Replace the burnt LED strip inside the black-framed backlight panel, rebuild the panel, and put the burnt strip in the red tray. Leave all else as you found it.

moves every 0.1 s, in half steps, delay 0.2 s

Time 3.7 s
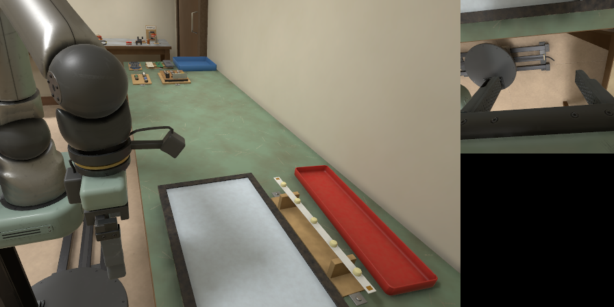C529 R462581327500600500533500405110e401490385

hold
R500494500
R500480500e500482500
R500464500e500464500
R500454500e500456500
R500452500e498458502
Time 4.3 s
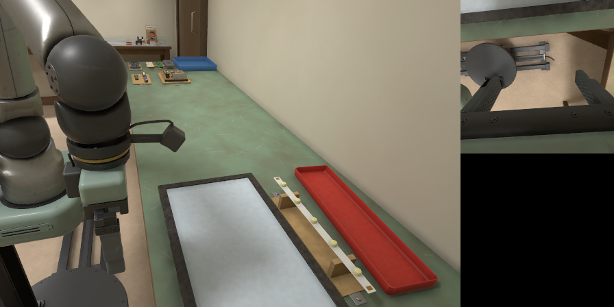C529 R462579327500600500533500405110e401488385

R500456500e498460502
R500464500e500462500
R500478500e504464496
hold
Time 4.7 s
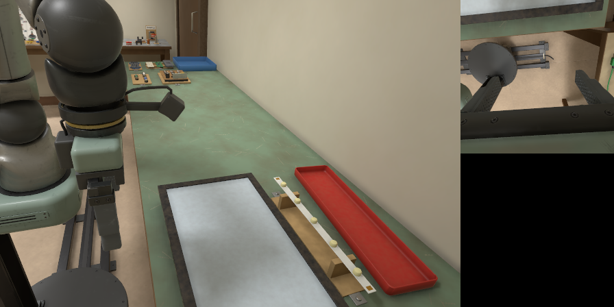C529 R462567327500600500533500405110e401479386

hold
hold
hold
hold
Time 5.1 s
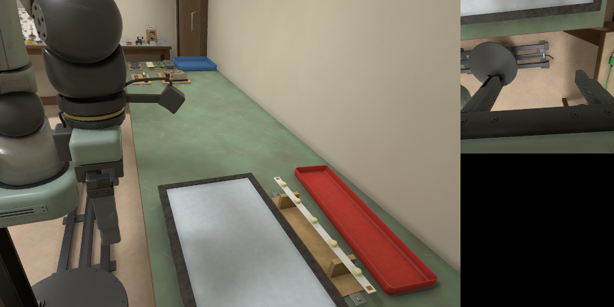C529 R462566327500600500533500405110e401474385

R500506504508506496500
R502514508514512492460
R504522510520516490460
R506524514524518488460
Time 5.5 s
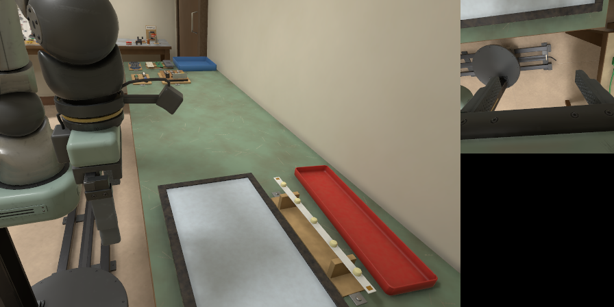C529 R462567327502600504530503405108e401474385

R506526514526520488460
R506526516528522488472
R506526514528522486500
R504524512526520486500
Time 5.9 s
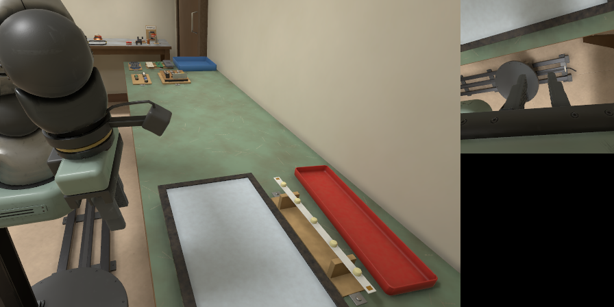C529 R464572330513597521517519403025e402476380

R506524514526520486500
R506524514526520488500
R506524514526520488500
R506524512526520486500
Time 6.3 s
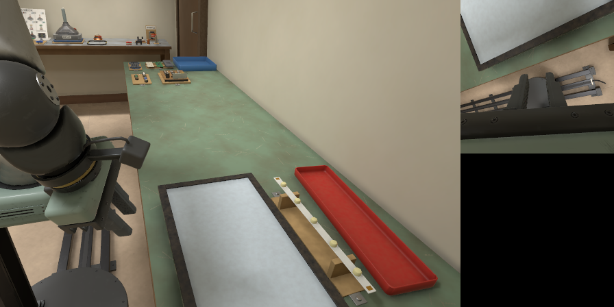C529 R465578333527589537504537407025e403478374

R506522512526522486500
R506522512528522488500
R506522512528520488500
R506522510526520486500
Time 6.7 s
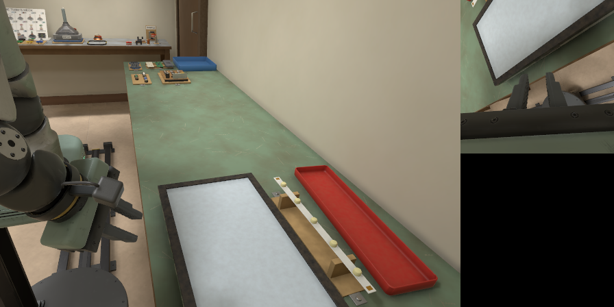C529 R466583336542577548494555417025e403481368

R506522510526520486500
R506522510526520486500
R506522510526522488500
R506522508526522488500
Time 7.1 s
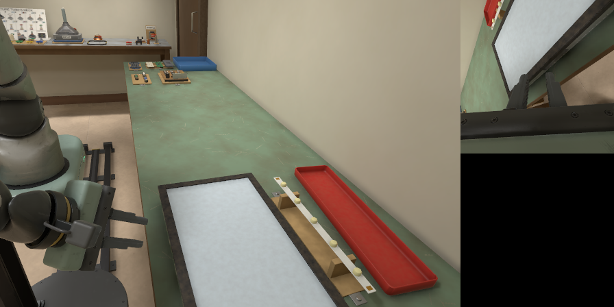C529 R468587338555563554489570430025e403485360

R506522508526520486500
R504522508526520486500
R504520508526520488500
R506520506526520488500
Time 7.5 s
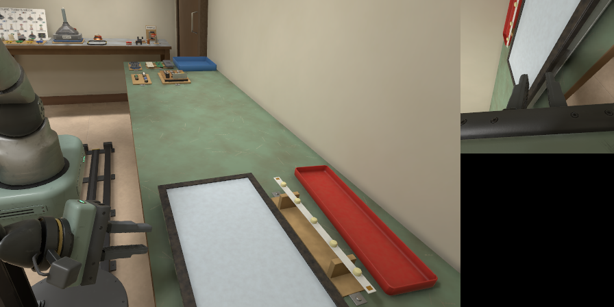C529 R469593340572543555487585450025e403490351

R504522506526522488500
R504522506528522486500
R504522506526520486500
R504522506526520488500
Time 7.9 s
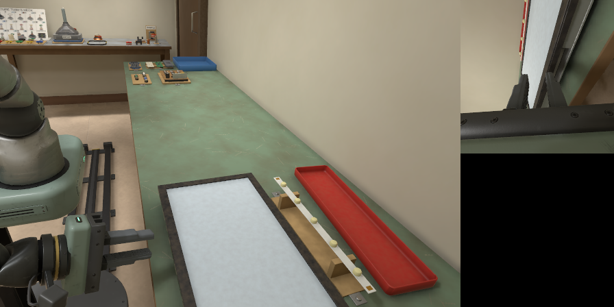C529 R470597342582527550489594468025e402498342

R504520504526520488500
R504520504524520488500
R502516502518516490500
R500510502512510494500
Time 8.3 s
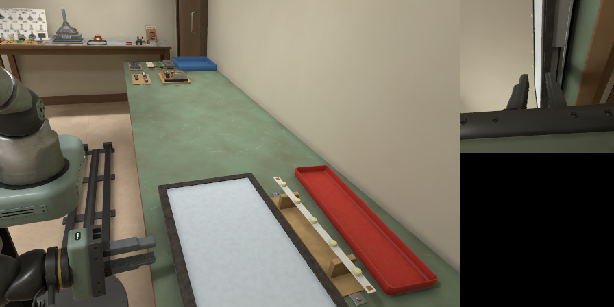C529 R471602343591509540495599489025e400508332

R500506502508504496500
hold
hold
hold
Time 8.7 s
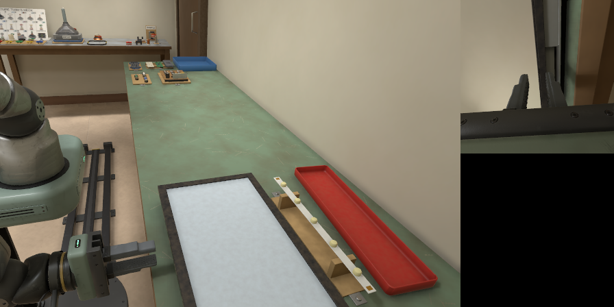C529 R471604343594500533500600500025e399515327

R516506508
R532512516
R536510516e516512496
R530504512
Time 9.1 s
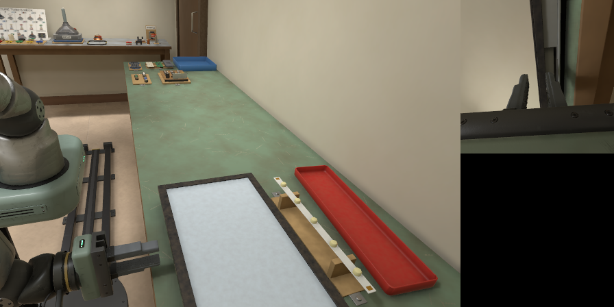C529 R474605345594500533500600500025e400516326

R518500506
R506500502
R500500500500502500500
R500500500500502500475
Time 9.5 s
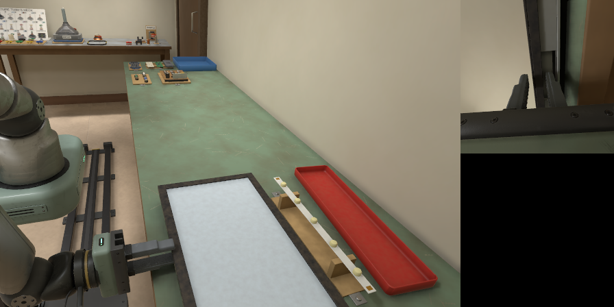C529 R479606347594500533500600500025e404518326

hold
hold
hold
hold
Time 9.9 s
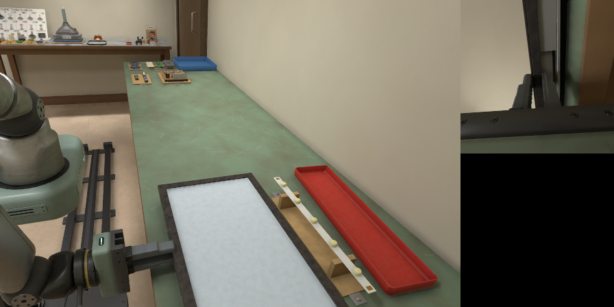C529 R479606347595500532500600500014e404518326

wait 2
R500498500502500494500
R498496500504500488500
R498494500506500486500
R500494500504500488500
R496494498502500492500
